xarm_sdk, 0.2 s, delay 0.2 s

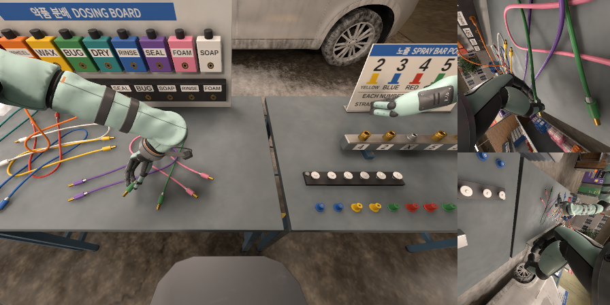R 475 -348 1075, 80 -1 -60, -19 95 -27, 0, tips 15 31 90, 16 48 92, 5 37 63. L 359 261 898, -73 33 -60, -56 -78 26, 6, tips 15 -31 105, 15 -50 92, 4 -50 106. Base. Head 0 45. Camera 155 -1 1328, 59 0 -81, 0 -100 0
right.set_servo_cartesian([474.9, -348.2, 1075.3, -155.9, 49.0, -150.2])
right.set_gripper_position(0)
right.move_thumb(14.5, 31.5, 90.4)
right.move_index(15.6, 47.8, 91.9)
right.move_middle(5.3, 36.9, 62.6)
left.set_servo_cartesian([359.4, 260.8, 897.9, 156.1, 49.3, -54.2])
left.set_gripper_position(68)
left.move_thumb(14.8, -30.9, 104.7)
left.move_index(15.2, -50.1, 92.5)
left.move_middle(4.2, -49.7, 105.7)
base.move(0.0, 0.0, 0.0)
head.move(0.0, 45.0)

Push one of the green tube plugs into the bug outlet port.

right.move_thumb(14.5, 31.2, 90.4)
right.move_index(15.4, 48.1, 91.5)
right.move_middle(5.3, 36.9, 62.7)
left.set_servo_cartesian([375.8, 264.6, 948.6, 152.4, 53.1, -81.1])
left.set_gripper_position(0)
left.move_thumb(15.8, -49.2, 97.5)
left.move_index(15.1, -47.7, 91.8)
left.move_middle(4.6, -41.2, 102.0)
base.move(-0.1, -0.2, 0.0)
